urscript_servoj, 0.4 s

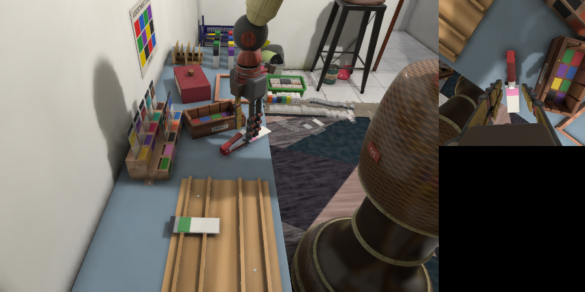R joints 14 29 33 96 -3 22 -50, 528 -125 53, -2 -1 -100, 64 -77 0, 48. Torso joints 262. Camera 611 536 553, -1 -76 -65, -100 1 0
servoj([0.2373, 0.5130, 0.5815, 1.6830, -0.0482, 0.3785, -0.8807])
rq_move(163)
set_torso([0.262])

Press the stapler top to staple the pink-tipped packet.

servoj([0.2418, 0.4822, 0.5697, 1.6979, 0.0031, 0.3995, -0.9325])
rq_move(238)
